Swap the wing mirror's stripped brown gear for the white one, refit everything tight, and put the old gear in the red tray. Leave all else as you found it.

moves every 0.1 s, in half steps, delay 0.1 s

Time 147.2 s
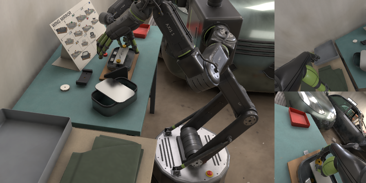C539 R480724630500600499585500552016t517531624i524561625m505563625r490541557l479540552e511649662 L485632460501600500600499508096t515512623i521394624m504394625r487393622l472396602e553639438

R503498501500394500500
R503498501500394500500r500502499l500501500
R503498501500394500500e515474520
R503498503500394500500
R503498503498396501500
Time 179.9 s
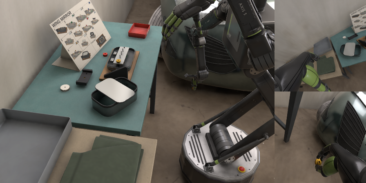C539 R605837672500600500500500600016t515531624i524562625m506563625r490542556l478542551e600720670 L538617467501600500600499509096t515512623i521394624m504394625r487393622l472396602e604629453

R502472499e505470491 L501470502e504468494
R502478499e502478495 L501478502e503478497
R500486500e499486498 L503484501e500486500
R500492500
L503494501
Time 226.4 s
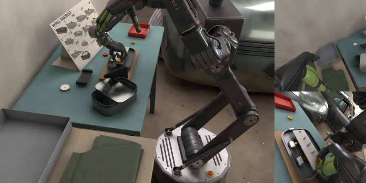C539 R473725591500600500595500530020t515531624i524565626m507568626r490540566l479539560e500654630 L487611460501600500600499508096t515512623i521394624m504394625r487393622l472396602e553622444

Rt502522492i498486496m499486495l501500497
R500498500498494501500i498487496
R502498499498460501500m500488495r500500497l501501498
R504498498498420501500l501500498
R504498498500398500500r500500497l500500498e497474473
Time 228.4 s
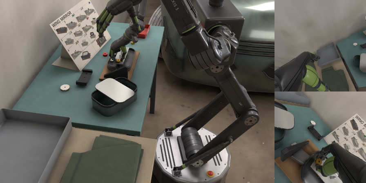C539 R474725591501600500402501482016t516532624i525563625m506565625r490543556l478541551e514640663 L487611459501600500600499508096t515512623i521394624m504394625r487393622l472396602e553622444

R501498506498434501500t500497500i500503500m500503500
R498498505t499495500i500504500m500505500
Rt499494500i499505499m500505500r500499502l500499501
Rt499495500m500502500r500498506l500498505
R503498501500504500500i499502500r500498504l500499504
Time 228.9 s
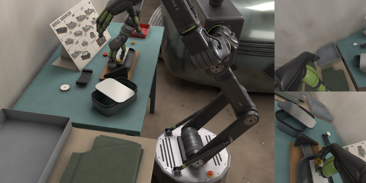C539 R474725592500600501422500438027t516527624i524568625m506570625r490543556l478541551e518635667 L487612459501600500600499508096t515512623i521394624m504394625r487393622l472396602e553622444

R504498500500538500500m500499500r500498507l500500505
R504500500500580500500l501499504
R502498499501604502500r500499505l501499504e463536462
R501494497501610502500
R501492497501612502500
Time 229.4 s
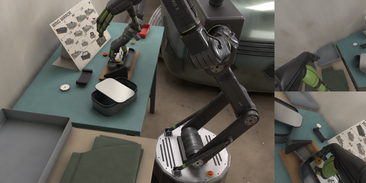C539 R474725592501600500402501482031t516524624i523570625m506570625r490540565l479539558e514642664 L487611460501600500600499508096t515512623i521394624m504394625r487393622l472396602e553622444

R502490499503612501500e453514407
R502488499503612501500
R502488499503612501500
R502492499502612499500e474512417
R502496499502612499500e481488417
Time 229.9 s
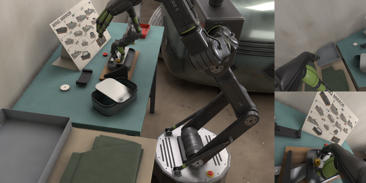C539 R474723591499600499435500576031t516524624i523570625m506570625r490540566l479539559e503647643 L487612459501600500600499508096t515512623i521394624m504394625r487393622l472396602e553622444

R500498500502612499500e487482427 L502498504
R498498501502612499500e493494444
R499496503500610500500e494502457
R501496502500610500500
R501498502500610500500
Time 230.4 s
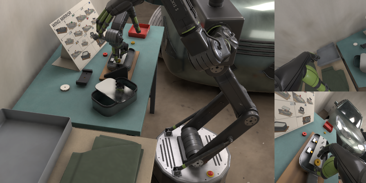C539 R474723591500600500534500594031t516524624i523570625m506570625r490540566l479539559e500645626 L486612459501600500600499508096t515512623i521394624m504394625r487393622l472396602e553622444

R500500504500610500500e500526511
R500502504500610500500
R502506504500610500500
R502510505500610500500
R502508505501610502500t499502500i500496500m500496500
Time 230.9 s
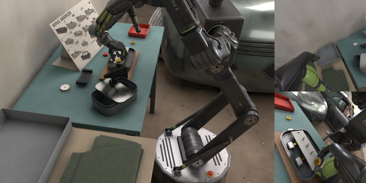C539 R473723591500600500598500518031t516524624i523570625m506570625r490540566l479539559e500652631 L486612459501600500600499508096t515512623i521394624m504394625r487393622l472396602e553622444

R502504505501610502500t499504500i500495500m500495500e521500582
R502502505499610503500i500495500m500495500
R502498505499610503500t500503501i500499500m500499500
R502498505498608501500t500503501i500500499m500501500
R502498504498574501500t500504500
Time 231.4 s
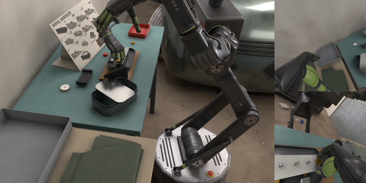C539 R473725592500600501566501425023t515528624i524566626m506566626r490540566l479539559e507652654 L487612459501600500600499508096t515512623i521394624m504394625r487393622l472396602e553622444

Rt500506500
R501498502499504503500t500506499i500501500
hold
R503498501500496500500t500506498i499497499m500495498r500500499
R502498499500462500500t501513495i499492498m500491497r500500497l500501498
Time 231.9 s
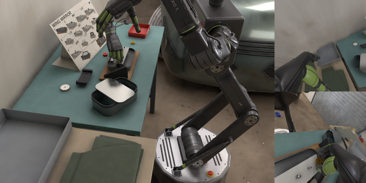C539 R473725592500600500538500407020t515533625i524569625m506568626r490540566l479539559e512650662 L486612459501600500600499508096t515512623i521394624m504394625r487393622l472396602e553622444

R501498497500418500500t501515495i499491498l501500497
R501498497500394500500t501514495m500492497r500500497l501500497e457512407
R501498497500390500500t501515495m500492497r500500497l501500498
R503496497500388500500t501517494i498491498m500491497r500500497l500500498
R504496498500388500500t501519493i498490497m500490496r500500497l500500498
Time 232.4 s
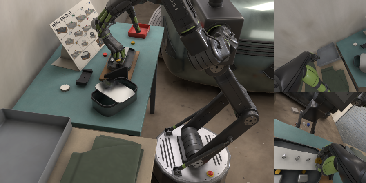C539 R473725592500600500589500454017t516534624i524567625m506566625r490540562l479539556e503653645 L486612459501600500600499508096t515512623i521394624m504394625r487393622l472396602e553622444

R504496498500388500500t501520492i498489497r500500497l500500498
R504496500500388500500l500501498e488486433
R504496500500388500500r500501498l500501498
R505496502501388502500
R505496502501388502500
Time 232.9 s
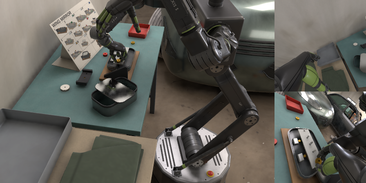C539 R473725591500600499585500553017t516534624i524566625m506565625r491540558l479540553e499651627 L486612459501600500600499508096t515512623i521394624m504394625r487393622l472396602e553622444

R506496504500388500500r499501499l500501499e501464493
R504496505500390500500
R504496505500390500500
R502496505500390500500t501521492i499491497r500501499
R503496507500390500500
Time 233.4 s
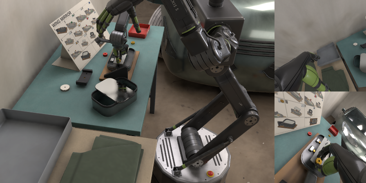C539 R474725590500600500496500600017t516534624i524566625m506565625r490541557l478541551e500642627 L487612459501600500600499508096t515512623i521394624m504394625r487393622l472396602e553622444

R503496507498390501500e516462552
R501498508497390499500e521480572
R501498508499390498500m500492497r500502499e527504595
R501498506498390501500e536518611
R499498507498392501500e546528615
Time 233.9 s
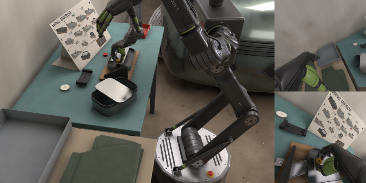C539 R475725591501600500412501547017t515534624i524565624m506565625r490542556l478541551e505636644 L487612459501600500600499508096t515512623i521394624m504394625r487393622l472396602e553622444

R499498507498394501500t501519493i498492498e555536609
R498498505498396501500t500509497i499496499m500497499
R498500505497398499500t500499500i500501500m500501500
R498498505496422500500t500497500i500502500m500503500
R497496503496462500500t500496500i500504500m500504500
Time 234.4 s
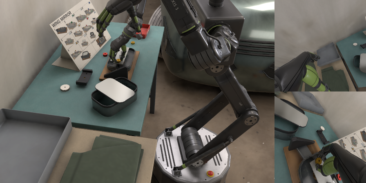C539 R474725592500600502413501451018t516533624i524567625m506566625r490543556l478541551e517639667 L487612460501600500600499508096t515512623i521394624m504394625r487393622l472396602e553622444

hold
R501498502i500502500m500501500
Ri500497500m500499500
R503500501500524500500t499496500i500497500m500499500r500500503l500499502
R502500499500564500500i500499500r500498506l500498505e484532489
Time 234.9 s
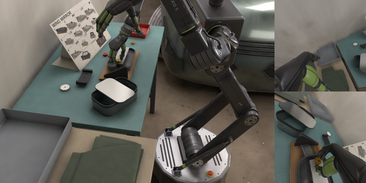C539 R474725592500600500422500437025t516529624i524570625m506569625r490543556l478541551e519637668 L486612459501600500600499508096t515512623i521394624m504394625r487393622l472396602e553622444

R501498497500592500500m500501500r500498504
R501496497501606502500t500498500i499500500r500499502l501499504
R501496497503612501500r500500502l501499502
R503492497503612501500r500500503l500500502e448514407
R501488497503612501500i500501500r500500502l500500502
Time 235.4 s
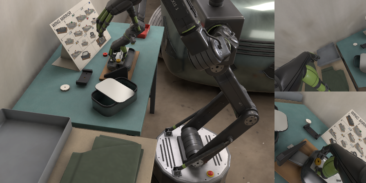C539 R474724592500600499401500514029t515525624i524569625m506569625r490542561l479539557e510645659 L487612460501600500600499508096t515512623i521394624m504394625r487393622l472396602e553622444

R502488499503612501500r500500502
R504490500502612499500r500500502l501500501e471510414
R503496501502610499500e478490416
R500496500502612499500r500499501l500500501e484480420
R500498500502612499500r500499501e490488432
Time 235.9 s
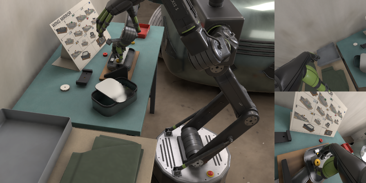C539 R474723591499600500461500592030t515525624i524569625m506569625r490542565l479539559e501646636 L486612459501600500600499508096t515512623i521394624m504394625r487393622l472396602e553622444

R500496500500612500500e493496450
R501498502500612500500
R499498503500610500500
R500500504500610500500
R500500504500610500500
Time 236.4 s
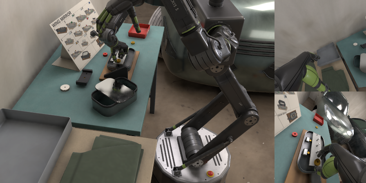C539 R474722591500600500561500579030t515525624i524569625m506569625r490541565l478539560e499648626 L486612459501600500600499508096t515512623i521394624m504394625r487393622l472396602e553622444

R502504504500610500500e503520531
R502506504501610502500
R502508504501610502500
R501506506499610503500t500504500i500497500m500496500
R501504506498610501500
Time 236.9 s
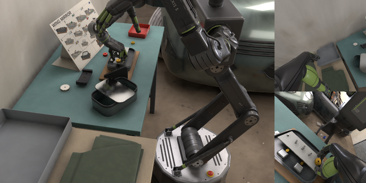C539 R473724591500600501599500487030t515525624i524569625m506569625r490541566l478539560e501653637 L486612459501600500600499508096t515512623i521394624m504394625r487393622l472396602e553622444

R502500505498610501500m500496500
R504498505501612502500t500503500i500502500m500495500e542484595
R503498503501594502500t500503500m500501500
R503498503498552501500m500500499
Rt500503500
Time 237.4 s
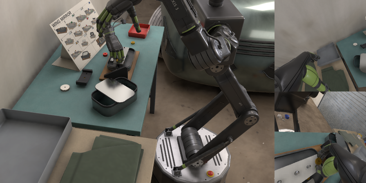C539 R473725592501600500539500408023t515530624i524570625m506566626r490541566l478539560e512651662 L487611460501600500600499508096t515512623i521394624m504394625r487393622l472396602e553622444

Rt500503500i500501500
hold
R503498501499482503500t500501500i500499500
R502498499499440503500t500508498i499496500m500496499r500500498l501500498
R501498497500404500500t500509497i499495499r500500497
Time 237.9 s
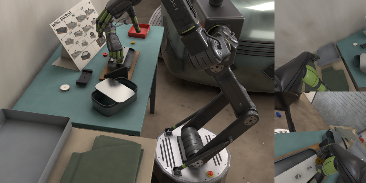C539 R473725592500600500541500409021t516532624i524570625m506567625r490541566l478539560e511651661 L486612460501600500600499508096t515512623i521394624m504394625r487393622l472396602e553622444

R501498497500390500500m500495498l501500497
R501498497500388500500t500510496i500496499m500495498r500500497l501500497
R503496497500388500500t500512496i500495499m500494498r500500497
R504496498500388500500t500514495i499493499m500493498l500500498e477492409
R504496500501386502500t501516494i499493498m500492497r499500497l500500498
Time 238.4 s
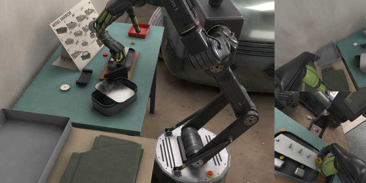C539 R473725591500600499598500483018t516534623i524568625m506566624r491540561l479539556e502655638 L486612459501600500600499508096t515512623i521394624m504394625r487393622l472396602e553622444

R504496500503386501500t501518493i499492498m500491497l500500498
R504496500503388501500r500501497l500501498
R505496502500390500500t501519493i499492498r500501498l500501498
R504496505500390500500
R504496505500390500500e503462501
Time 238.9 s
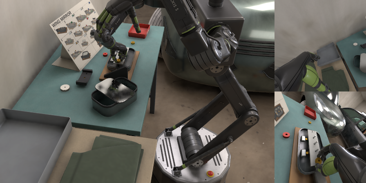C539 R473725590500600499564500577017t516534623i524567625m506565624r490541558l479540553e499650626 L487612459501600500600499508096t515512623i521394624m504394625r487393622l472396602e553622444

R504496505500388500500r500501499l500501499
R502498505500388500500
R503498507498390501500
R501496508498390501500t500520493r499501499l500501499
R501498506498390501500e518464555
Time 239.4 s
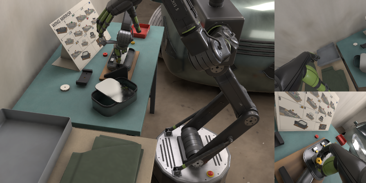C539 R474725590500600500466500594017t516534624i524567625m506564624r490542556l478541551e501640631 L487612459501600500600499508096t515512623i521394624m504394625r487393622l472396602e553622444

R501498506498390501500e523478573
R501498506498390501500e531508600
R499498507498390501500e542526615
R498498505497390499500e552528613
R498498505497390499500t500513496i499496499m500495498
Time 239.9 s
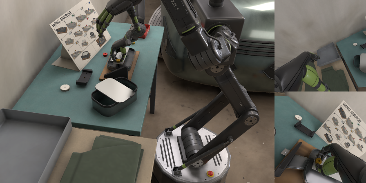C539 R475725591500600500402500518017t516534624i524566625m506564624r489543556l478542551e508638653 L487612459501600500600499508096t515512623i521394624m504394625r487393622l472396602e553622444

R498498505498392501500t500502500i500499500m500499500
R497500503496406502500t500498500i500502500m500502500
R497498503496448500500t500496500i500503500m500504500
R499498503497484499500i500503500
hold
